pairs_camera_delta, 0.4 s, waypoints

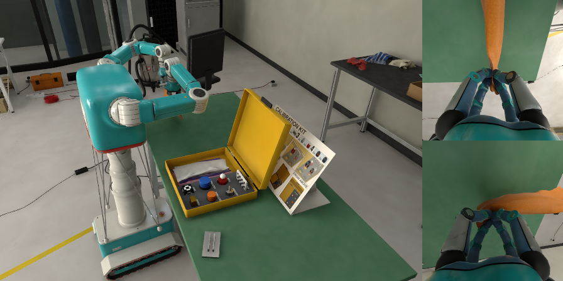R -204 -227 1758, -3 75 66, 44 -58 68, 4, tips 0 -11 121, 5 0 119, 0 6 119, -7 0 120. L -263 -317 1892, 5 89 45, -43 42 -80, 3, tips 0 7 124, 8 0 125, 0 -9 124, -8 0 124. Base. Camera 952, -1 -83 -56

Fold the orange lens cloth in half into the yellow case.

R: position x=-4 y=+1 z=-2 rotation rx=-0.1 ry=+0.0 rz=+0.1 grip=-4 thumb thumb_x=+0 thumb_y=+11 thumb_z=-7 index index_x=-14 index_y=+0 index_z=-10 middle middle_x=+0 middle_y=-15 middle_z=-10 ring ring_x=+16 ring_y=+0 ring_z=-10 | L: position x=-3 y=+1 z=-2 rotation rx=-0.1 ry=+0.3 rz=+0.0 grip=-3 thumb thumb_x=+0 thumb_y=-20 thumb_z=-13 index index_x=-28 index_y=+0 index_z=-20 middle middle_x=+0 middle_y=+28 middle_z=-19 ring ring_x=+27 ring_y=+0 ring_z=-19
